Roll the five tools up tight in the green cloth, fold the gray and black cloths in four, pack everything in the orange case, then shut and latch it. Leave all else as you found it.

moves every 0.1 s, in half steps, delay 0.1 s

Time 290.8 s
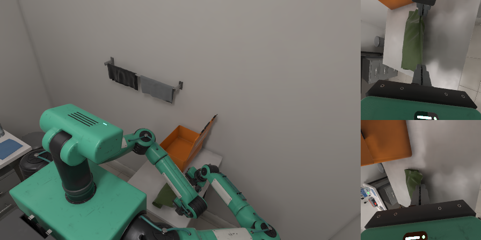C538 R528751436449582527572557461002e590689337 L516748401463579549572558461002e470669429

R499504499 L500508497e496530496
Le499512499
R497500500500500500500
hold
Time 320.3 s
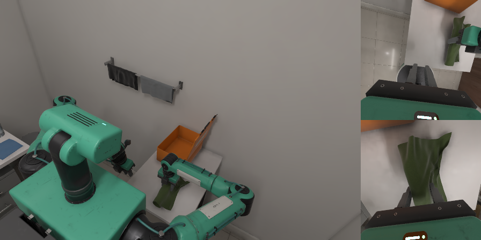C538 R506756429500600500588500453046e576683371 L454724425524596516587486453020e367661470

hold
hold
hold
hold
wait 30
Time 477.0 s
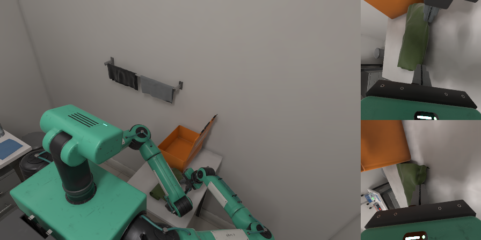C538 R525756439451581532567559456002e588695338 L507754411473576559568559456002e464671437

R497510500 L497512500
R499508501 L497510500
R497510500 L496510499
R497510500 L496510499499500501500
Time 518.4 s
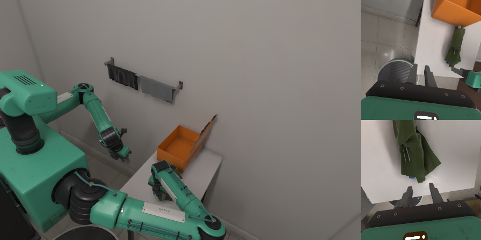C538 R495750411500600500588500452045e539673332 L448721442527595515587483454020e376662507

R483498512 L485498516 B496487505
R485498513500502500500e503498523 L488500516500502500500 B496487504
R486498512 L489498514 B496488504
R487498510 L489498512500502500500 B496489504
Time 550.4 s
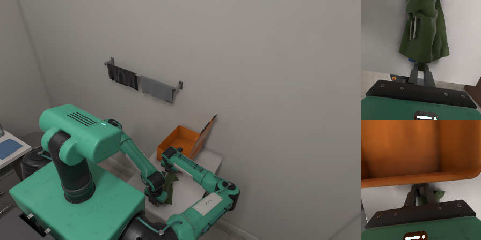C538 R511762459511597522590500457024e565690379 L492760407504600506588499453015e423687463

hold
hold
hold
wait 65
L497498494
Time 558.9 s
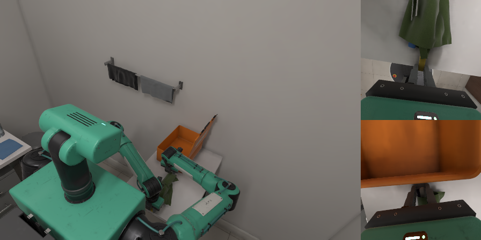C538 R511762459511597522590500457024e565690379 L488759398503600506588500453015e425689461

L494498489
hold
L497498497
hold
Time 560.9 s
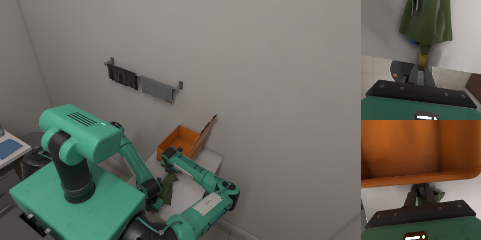C538 R511762459511597522590500457024e565690379 L487759396503600506588500453015e426689461

hold
hold
hold
hold
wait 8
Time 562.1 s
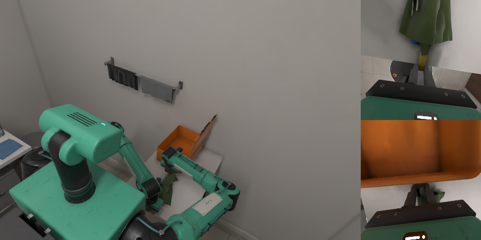C538 R511762459511597522590500457024e565690379 L487759396503600506588500453015e426689461

hold
hold
hold
hold
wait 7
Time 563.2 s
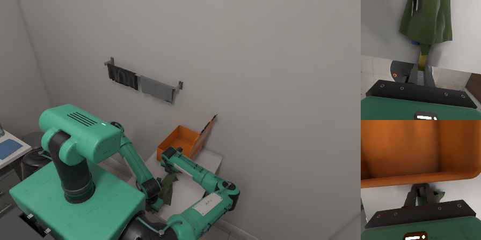C538 R511762459511597522590500457024e565690379 L487759396503600506588500453015e426689461

hold
hold
hold
hold
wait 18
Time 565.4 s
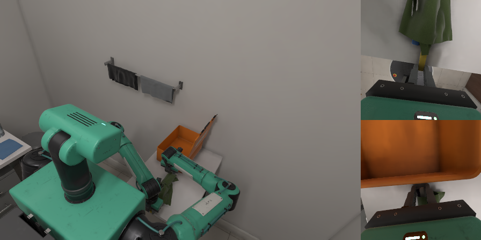C538 R511762459511597522590500457024e565690379 L487759396503600506588500453015e426689461

hold
hold
hold
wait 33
L493498487
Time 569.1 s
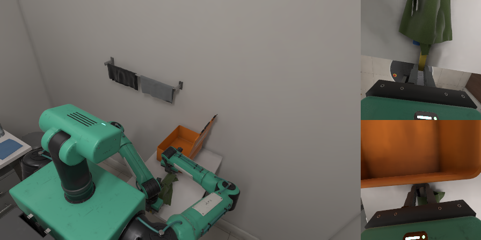C538 R511762459511597522590500457024e565690379 L487759396503600506588500453015e426689461

L488498478
L485498475
L485498475
L487498473
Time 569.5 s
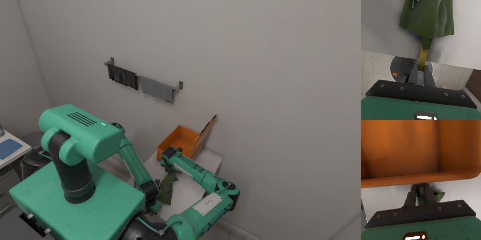C538 R511762459511597522590500457024e565690379 L485759393503600506588500453015e427690460

L487498473
L484498473
L484498473
L485498475
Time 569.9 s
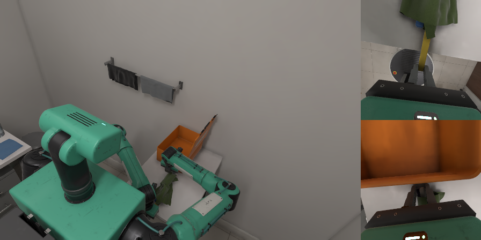C538 R511762459511597522590500457024e565690379 L483759387503600506588500453015e429692459

L485498475
L484498471
L482498466
L481498465
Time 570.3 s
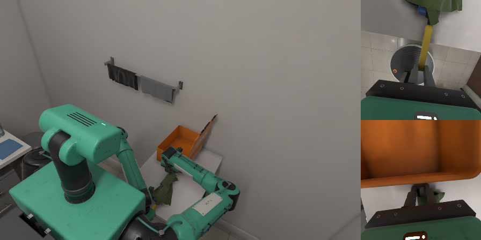C538 R511762459511597522590500457024e565690379 L480759382503600506588500453015e431694457

L479498464
L481498465
L481498465
L479496467
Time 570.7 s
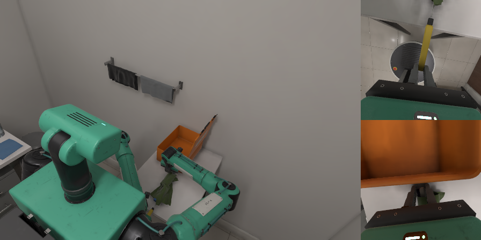C538 R511762459511597522590500457024e565690379 L476759374503600506589500453015e435697453

L481496468
L490498479
L496498493
hold
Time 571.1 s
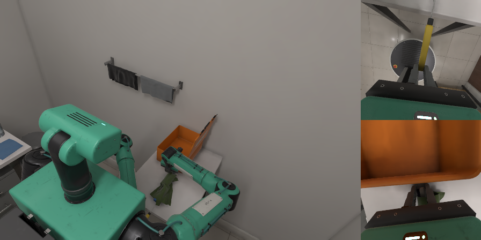C538 R511762459511597522590500457024e565690379 L472759368503600506588500453015e438699450

hold
hold
hold
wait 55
L525490491e510502493
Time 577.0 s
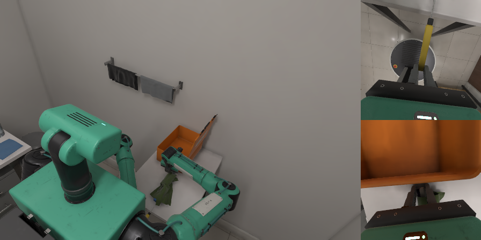C538 R511762459511597522590500457024e565690379 L472759368503600506588500453015e438699450

L552480483
L560476480500502500500
L563476483
L565484493
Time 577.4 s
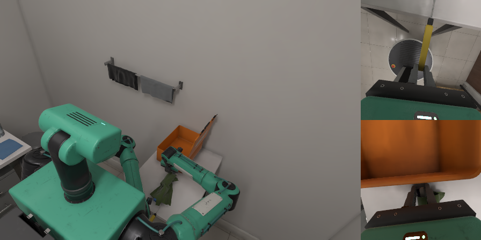C538 R511762459511597522590500457024e565690379 L481755365503600506588500453015e444698446

L568494504
L569498508
L569500508
L571500507
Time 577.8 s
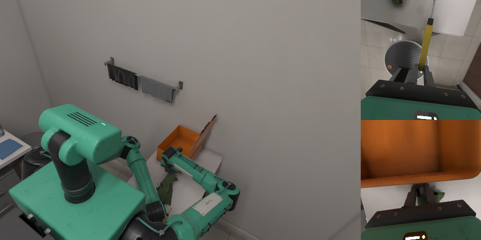C538 R511762459511597522590500457024e565690379 L497753365503600506588501453015e451695442

L571498507
L569498508
L568498513
L557504527e508500491
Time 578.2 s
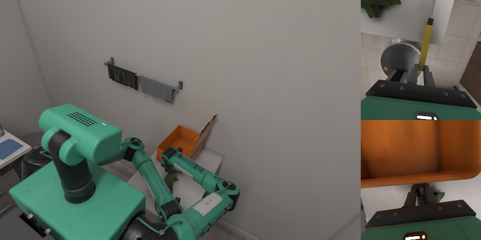C538 R511762459511597522590500457024e565690379 L513754367503600506588501453015e457693438

L546510541
L541512550
L538510547
L522510529
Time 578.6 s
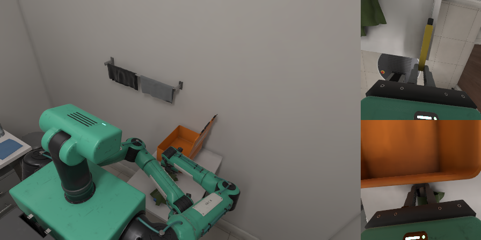C538 R511762459511597522590500457024e565690379 L524756376503600506588500453015e458692437

L506510511
L499508501
L499508501
L499510501
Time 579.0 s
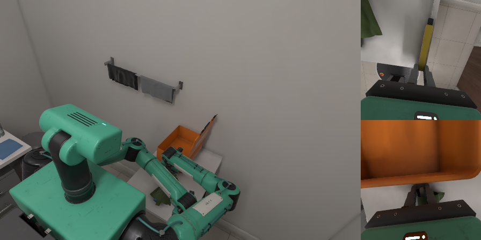C538 R511762459511597522590500457024e565690379 L528758380503600506588500453015e457692437

L499508501
hold
L499500499
hold
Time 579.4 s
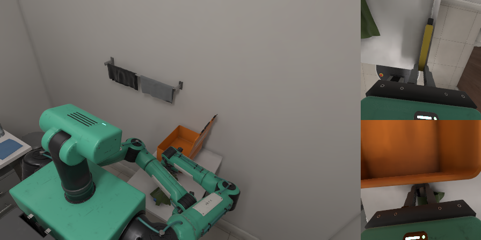C538 R511762459511597522590500457024e565690379 L528760380503600506588500453015e457693437

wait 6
L497498500500498497511
L496494502500498497512
L493480499
L494466494
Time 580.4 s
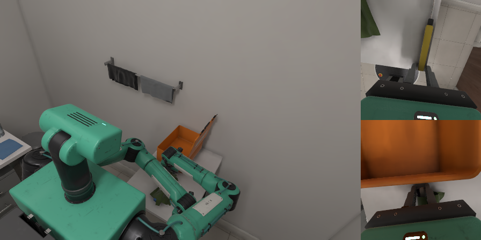C538 R511762459511597522590500457024e565690379 L528760380504600506588499453027e457693437

L496458493
L489460495
L466472506
L440486517e461502538
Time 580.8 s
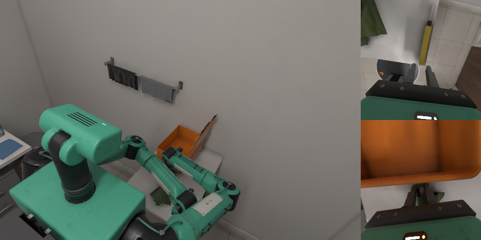C538 R511762459511597522590500457024e565690379 L527752379504600506588499453027e457689439

L427490524e450506544
L427492524
L430492524
L430494524
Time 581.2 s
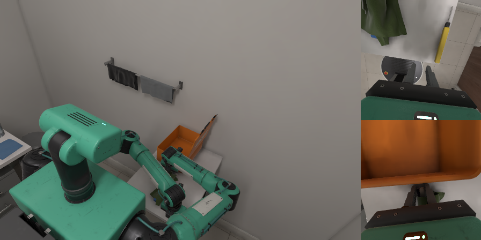C538 R511762459511597522590500457024e565690379 L513749384505600506588499453027e447689448

L436500533
L441506541
L443510545
L444512544
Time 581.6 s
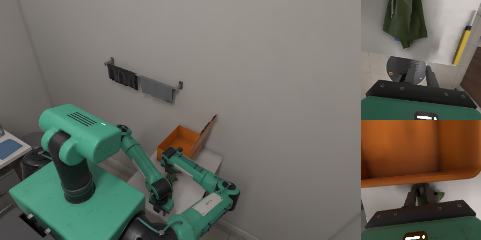C538 R511762459511597522590500457024e565690379 L499750391505600506588499453027e435688457

L446510545
L449510542e434502526
L468506525
L489500506499500501500
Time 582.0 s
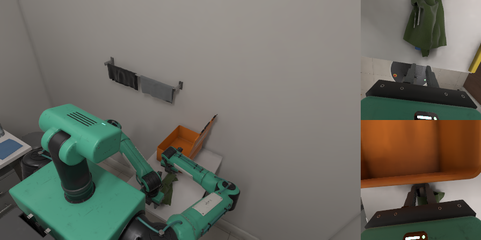C538 R511762459511597522590500457024e565690379 L487752401505600506588499453027e420688463

hold
hold
hold
hold
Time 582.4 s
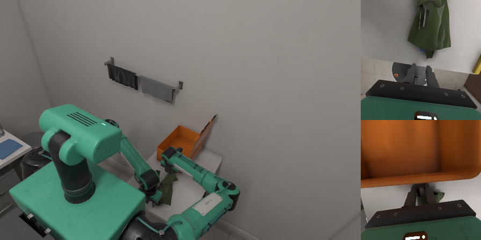C538 R511762459511597522590500457024e565690379 L486752402504600505588499453027e419688464

hold
hold
hold
hold
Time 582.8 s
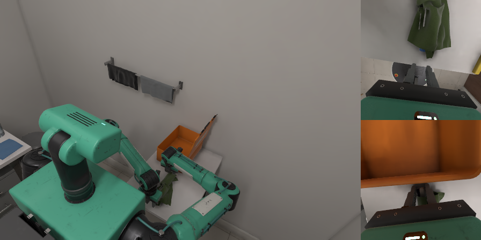C538 R511762459511597522590500457024e565690379 L486752402504600505588499453027e419688464

hold
hold
hold
hold
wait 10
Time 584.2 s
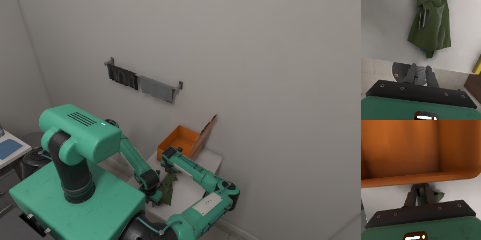C538 R511762459511597522590500457024e565690379 L486752402504600505588499453027e419688464

hold
hold
hold
hold
hold
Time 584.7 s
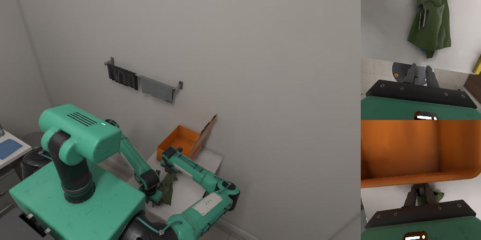C538 R511762459511597522590500457024e565690379 L486752402504600505588499453027e419688464

hold
L496508513501500501500
L495516526501500501497
L495516531
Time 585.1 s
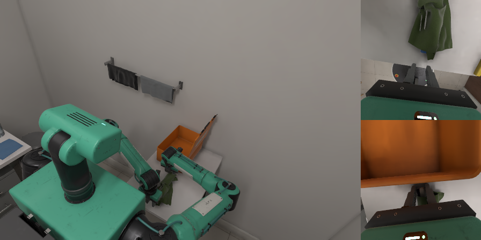C538 R511762459511597522590500457024e565690379 L485754404503600506588500453027e418688464

L494516530
L498522520
L502526510
L508516500
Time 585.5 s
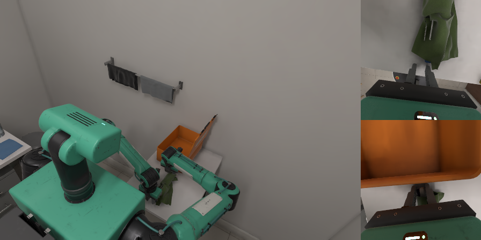C538 R511762459511597522590500457024e565690379 L485759410503600506588500453024e414689465

L513504493
L515498493
L514498494
L510498501
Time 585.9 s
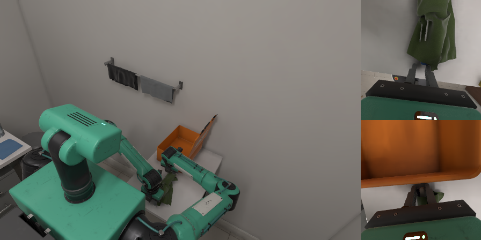C538 R511762459511597522590500457024e565690379 L488760409503600506588500453024e416690464

L506498508
L506498511
L507498513
L507498513
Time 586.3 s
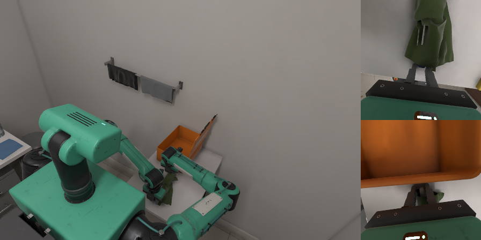C538 R511762459511597522590500457024e565690379 L490760411503600506588500453024e417690464

L506500511
L503500506
hold
L499498499
